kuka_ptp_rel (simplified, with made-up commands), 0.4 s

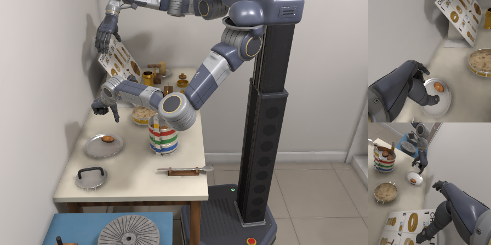R joints 62 78 -71 72 104 -84 -57, 524 -319 322, 0 1 -100, 42 91 0, 96, tips 13 -27 114, 21 121 114, 4 122 116, -13 122 113, -28 116 93. L joints 27 59 -86 72 72 -45 -5, 545 -10 145, -9 -15 -98, -67 74 -5, 44, tips 15 -6 124, 15 -87 125, 6 -44 74, -10 -40 66, -22 -39 59. Torso joints 697. Base. Camera 393 1171 883, -11 -82 -56, -99 13 -1

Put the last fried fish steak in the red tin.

R: PTP_REL {A1 0.03, A2 0.01, A3 0.01, A4 0.06, A5 0.00, A6 -0.01, A7 0.03}
L: PTP_REL {A1 -3.17, A2 -5.09, A3 1.26, A4 -4.03, A5 -11.78, A6 5.27, A7 19.18}
L: GRIP(44.4)
